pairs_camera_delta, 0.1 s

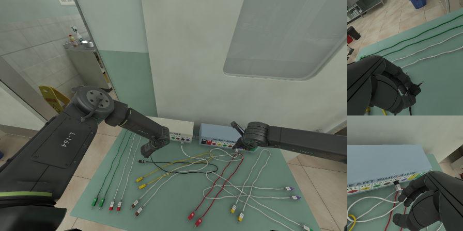R 313 156 580, -30 66 69, 84 -16 52, 19, tips 12 23 104, 19 55 105, 5 55 105, -9 34 55, -18 33 50. L -139 209 664, 5 56 83, 95 -27 13, 8, tips 12 -28 104, 20 -49 105, 5 -49 105, -8 -35 47, -18 -35 43. Base. Camera 695, 0 -70 -71

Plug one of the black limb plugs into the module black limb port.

R: position x=+0 y=+0 z=+0 grip=+1 thumb thumb_x=+0 thumb_y=+0 thumb_z=+0 index index_x=+0 index_y=+0 index_z=+0 middle middle_x=+0 middle_y=+0 middle_z=+0 ring ring_x=+0 ring_y=+0 ring_z=-1 little little_x=+1 little_y=+0 little_z=-1 | L: position x=+8 y=-10 z=+9 rotation rx=+0.5 ry=+9.5 rz=+8.2 grip=-8 thumb thumb_x=+2 thumb_y=-17 thumb_z=-6 index index_x=-2 index_y=+9 index_z=-3 middle middle_x=+0 middle_y=+8 middle_z=-4 ring ring_x=+0 ring_y=+0 ring_z=+0 little little_x=+0 little_y=+0 little_z=+0 | base forward=+0 left=+0 turn_left=+0.0
